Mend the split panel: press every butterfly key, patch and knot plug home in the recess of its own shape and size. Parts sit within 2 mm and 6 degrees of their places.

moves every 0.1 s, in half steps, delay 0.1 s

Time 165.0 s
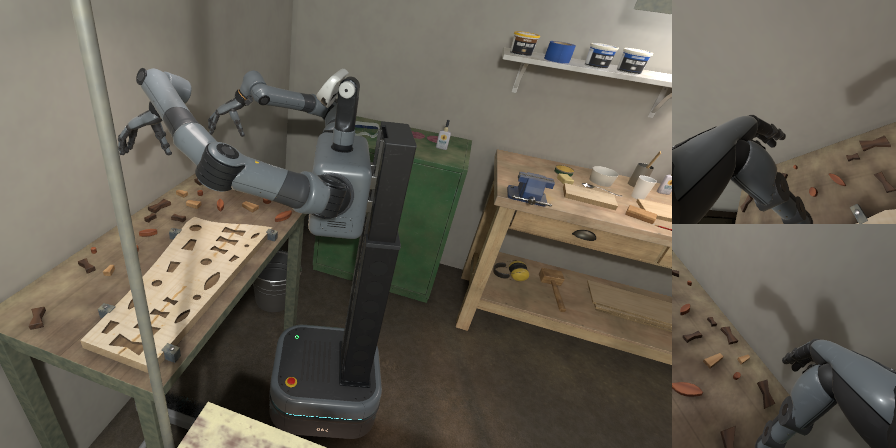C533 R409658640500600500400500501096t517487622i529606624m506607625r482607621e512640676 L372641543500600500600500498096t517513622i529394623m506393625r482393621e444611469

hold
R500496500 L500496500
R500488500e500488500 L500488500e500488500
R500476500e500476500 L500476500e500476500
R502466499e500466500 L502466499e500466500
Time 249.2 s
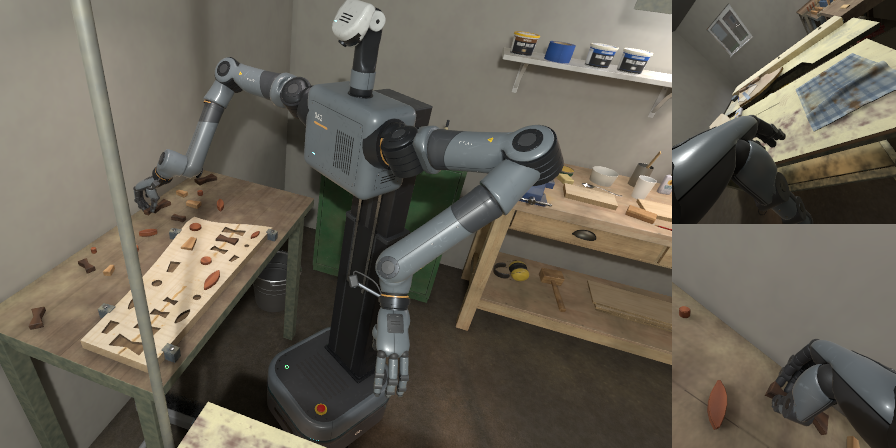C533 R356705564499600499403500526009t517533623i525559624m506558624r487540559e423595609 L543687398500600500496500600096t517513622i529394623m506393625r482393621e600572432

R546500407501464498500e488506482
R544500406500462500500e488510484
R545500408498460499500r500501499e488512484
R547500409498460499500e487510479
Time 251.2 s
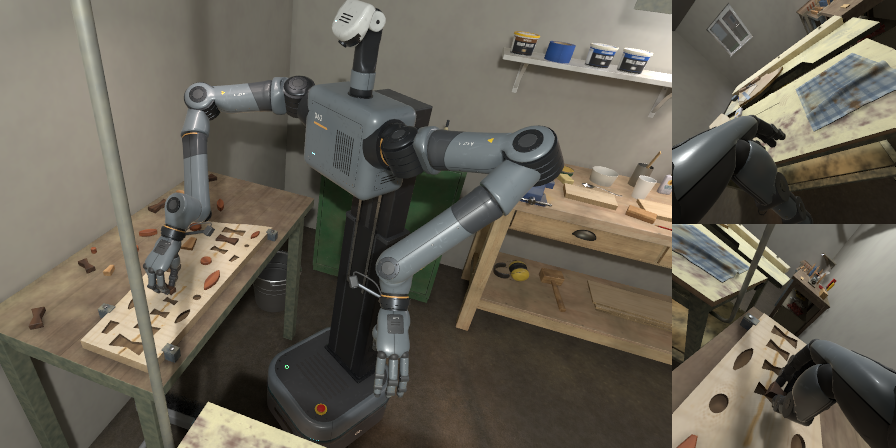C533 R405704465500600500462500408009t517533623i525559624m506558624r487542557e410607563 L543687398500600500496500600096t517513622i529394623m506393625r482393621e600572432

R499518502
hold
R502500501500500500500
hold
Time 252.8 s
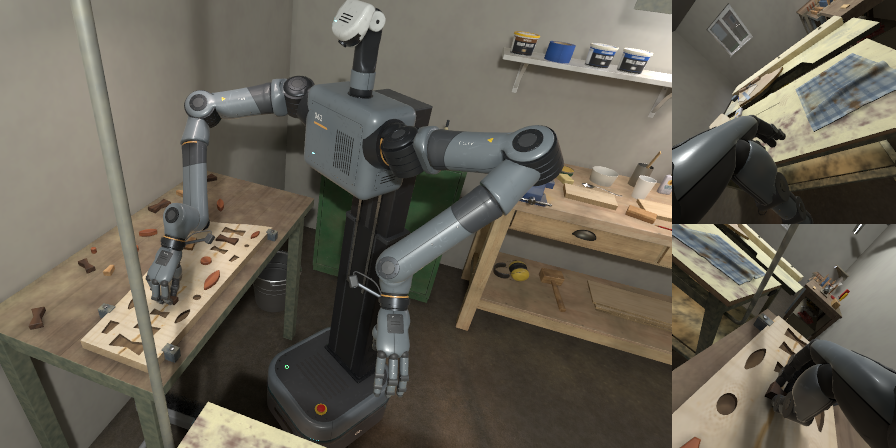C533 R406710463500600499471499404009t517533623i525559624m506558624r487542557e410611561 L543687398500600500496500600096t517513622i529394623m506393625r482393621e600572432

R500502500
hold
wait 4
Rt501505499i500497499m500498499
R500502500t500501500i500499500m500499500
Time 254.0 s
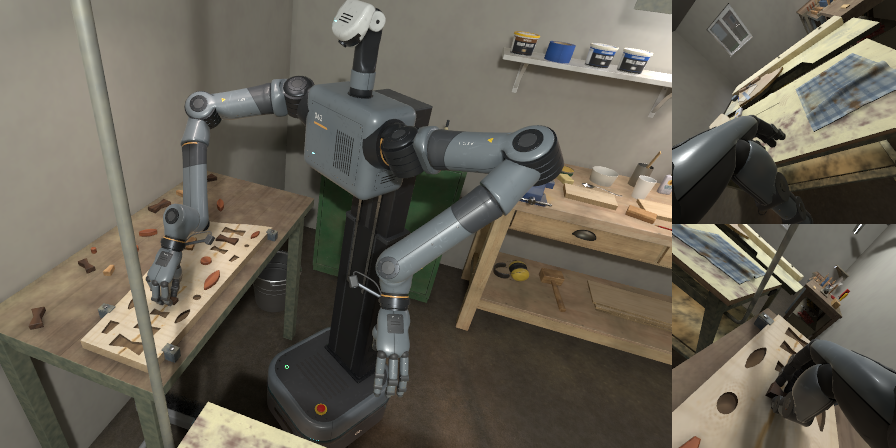C533 R406711463500600499471499404012t517531623i525561624m506559624r487542557e411612561 L543687398500600500496500600096t517513622i529394623m506393625r482393621e600572432

R501488503
R500480504i500502500m500503500r500499504
R502482514t500499500m500503500r500499505
R505490522501500498500i500502500m500503500r500499505
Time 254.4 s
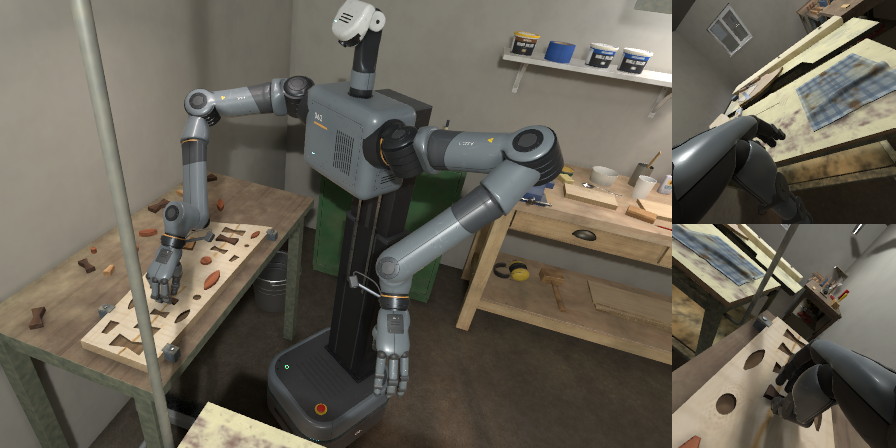C533 R406708464499600499471499404016t517530623i525563624m506562624r487542557e410610562 L543687398500600500496500600096t517513622i529394623m506393625r482393621e600572432

R505500522r500499506
R504508515r500499505
R501514507r500500504
R500516500r500500502
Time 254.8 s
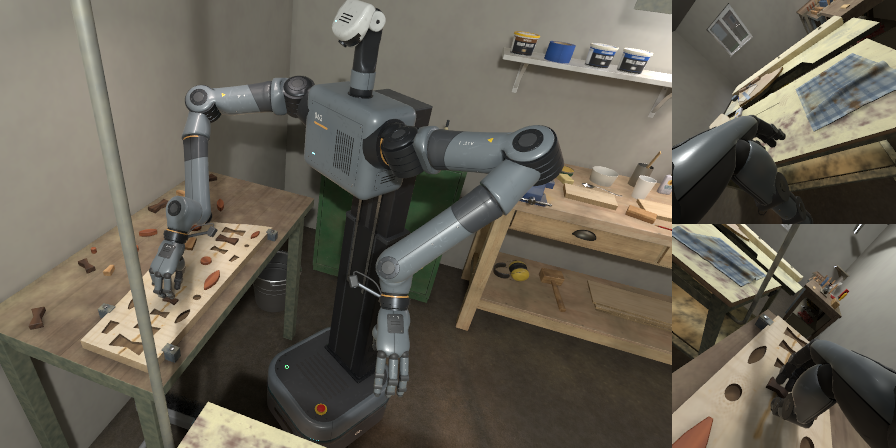C533 R407708468500600499471499404019t517529623i525565624m506565624r487540564e410609565 L543687398500600500496500600096t517513622i529394623m506393625r482393621e600572432

R501512498t500499500
Rm500501501
Ri500502501
hold
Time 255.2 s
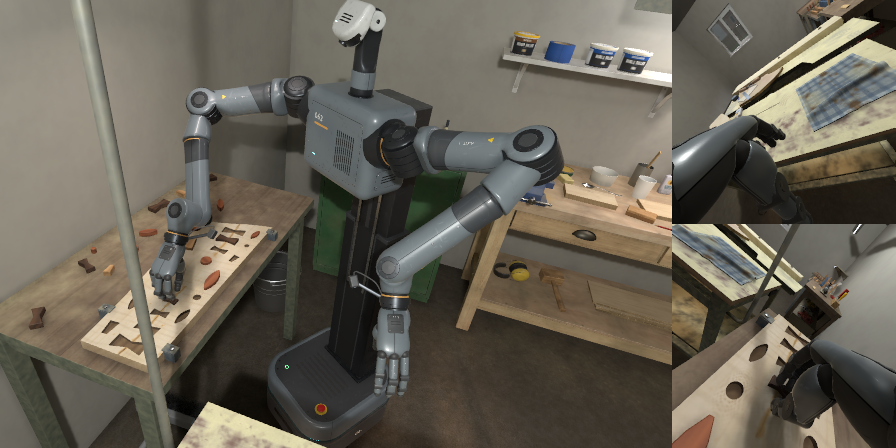C533 R407709468500600499471499404019t517529623i525564624m506564624r487540566e410611565 L543687398500600500496500600096t517513622i529394623m506393625r482393621e600572432

R501504503i500503502
R501494503e497486497
R502480501i500503501e495472496
R501468498i500501500
R500466500i500499499
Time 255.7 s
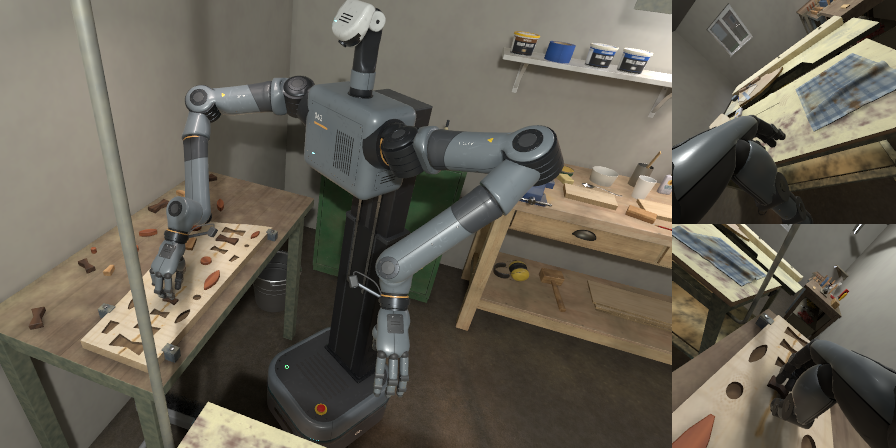C533 R407707468500600499471499404021t517528623i525566626m506565625r487540566e410608565 L543687398500600500496500600096t517513622i529394623m506393625r482393621e600572432

R502480501
hold
hold
hold
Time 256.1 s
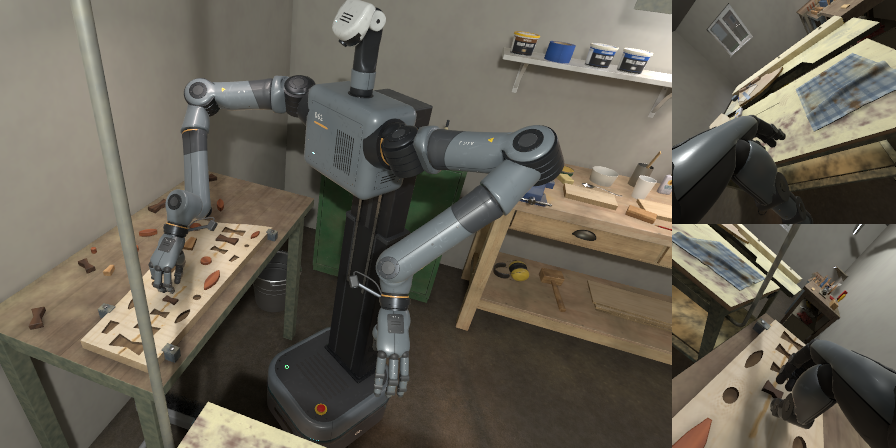C533 R407703468500600499471499404021t517528623i525565625m506565625r487540566e409604565 L543687398500600500496500600096t517513622i529394623m506393625r482393621e600572432

hold
Rt500500501
Rt500495502i501506502m500497497
Rt500483503i502519503m500485486
Rt500470501i503532501m500479469
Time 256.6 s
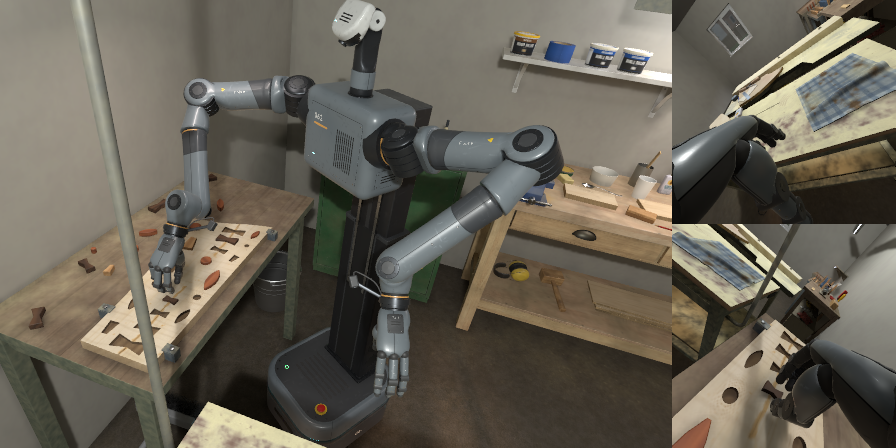C533 R407703468500600499471499404022t517527624i525566625m506565624r487540566e409604565 L543687398500600500496500600096t517513622i529394623m506393625r482393621e600572432

Rt500465497i503533497m500482457
Rt500473496m500492468
Ri501510497m500500481
Rm500501493
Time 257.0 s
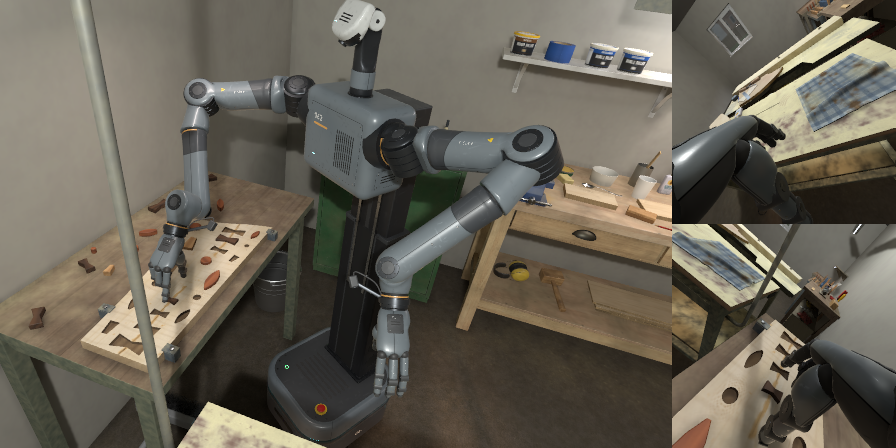C533 R407703468500600499471499404062t517493624i528601625m506543582r487540566e409604565 L543687398500600500496500600096t517513622i529394623m506393625r482393621e600572432

hold
R497500503t500502501i500498501m500500498
R484500511502502501500t500508502i499492501
R472500518501504503500t500513502i499489501
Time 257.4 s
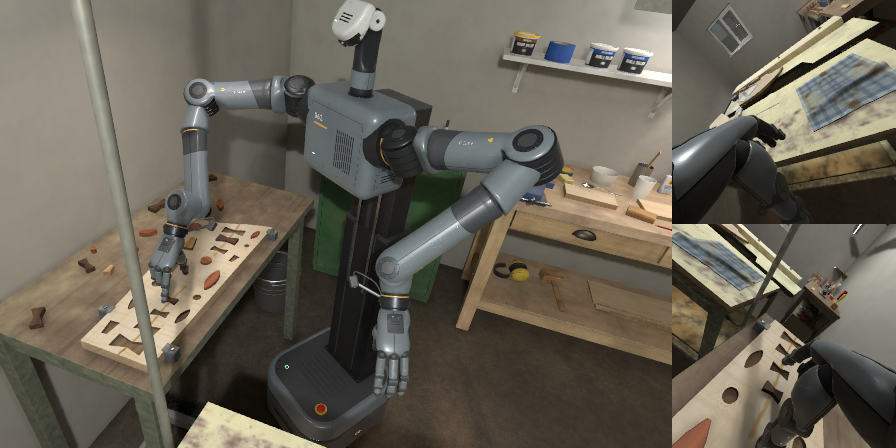C533 R407703468500600499471499404070t517487622i529603625m506544575r487540566e409604566 L543687398500600500496500600096t517513622i529394623m506393625r482393621e600572432

R461500524501506503500t500512501i499489500
R451502531503508503500t500510500i499491499
R445502535502510505500i499491499
R444502537502510505500t500502499i499490500
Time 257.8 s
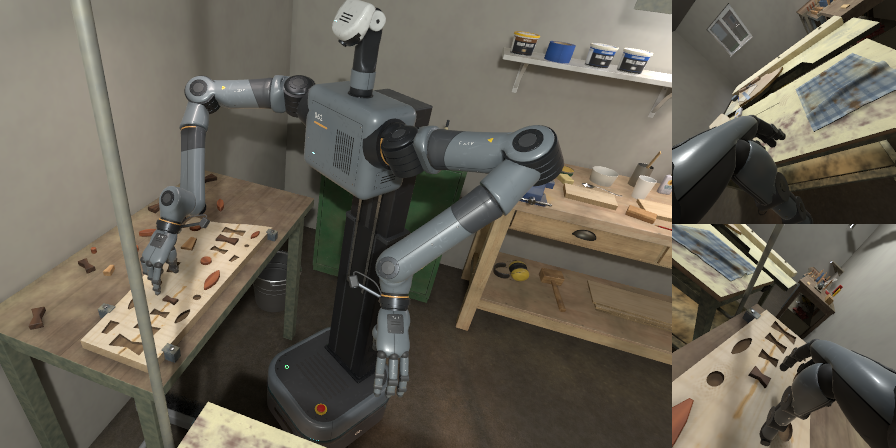C533 R399703473498600501467500406050t517500625i527589625m506544575r487540566e409603569 L543687398500600500496500600096t517513622i529394623m506393625r482393621e600572432

R442502538502510505500t500502498i499488500
R442502538504512506500t500508499i499488500
R442502538504512506500t500511500i499488500
R444502537502512505500t500511500i500495500e500492509
